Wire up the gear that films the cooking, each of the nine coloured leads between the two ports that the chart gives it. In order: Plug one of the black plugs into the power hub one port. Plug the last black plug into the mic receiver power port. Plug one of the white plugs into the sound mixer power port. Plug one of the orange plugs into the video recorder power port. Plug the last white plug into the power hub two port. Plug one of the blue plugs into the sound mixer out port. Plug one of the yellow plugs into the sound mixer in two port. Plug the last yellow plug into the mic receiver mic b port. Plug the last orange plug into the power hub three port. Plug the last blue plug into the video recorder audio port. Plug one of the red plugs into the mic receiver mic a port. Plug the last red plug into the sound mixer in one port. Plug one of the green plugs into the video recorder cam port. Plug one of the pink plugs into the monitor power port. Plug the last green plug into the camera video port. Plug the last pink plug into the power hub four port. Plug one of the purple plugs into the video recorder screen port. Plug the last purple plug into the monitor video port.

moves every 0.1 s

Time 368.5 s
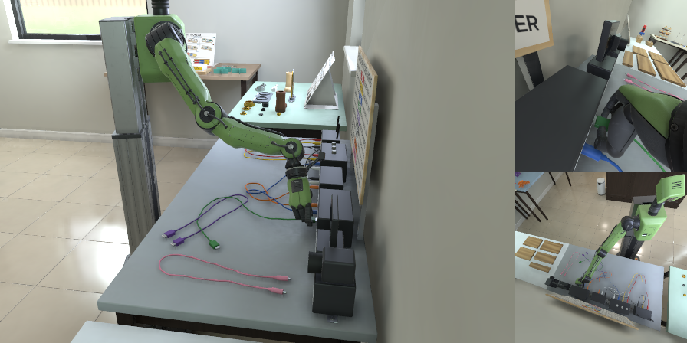C524 R540656511529596500482506402007t515532606i518563609m506545563r490543555e465593566

R509498504501499499500t505518490i505480487
R510498504
hold
hold
hold
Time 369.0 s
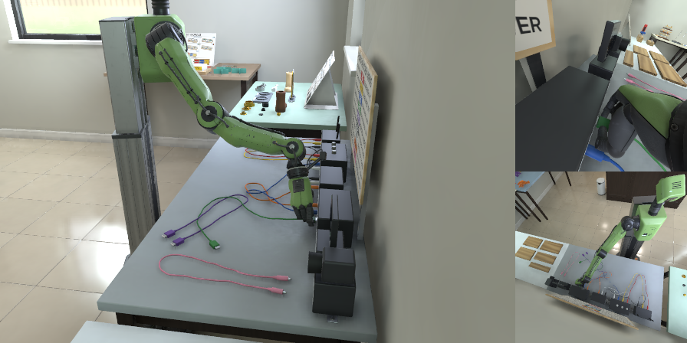C524 R541656511529596501482507402007t514533606i517563609m506545563r490543555e466592566

R502499502497495499500
R498500501495491500500
R496501501495493501500
R494501502
R492501503
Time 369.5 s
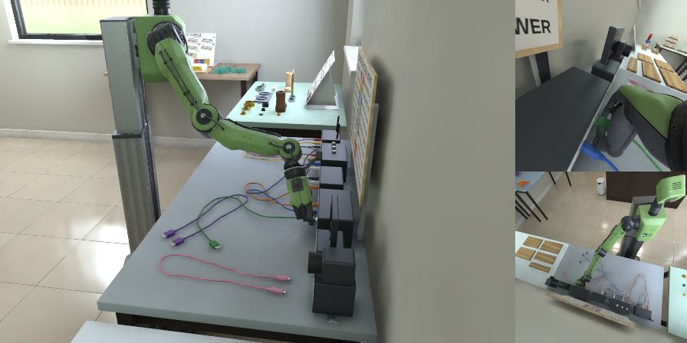C524 R540656511529596498491501400007t517532606i518563609m506545563r490543555e461594564

R489501502498501501500
R485502502498502501500
R482501503498502501500
R481500503497502501500
R483499502t499514492i503483490m500500499
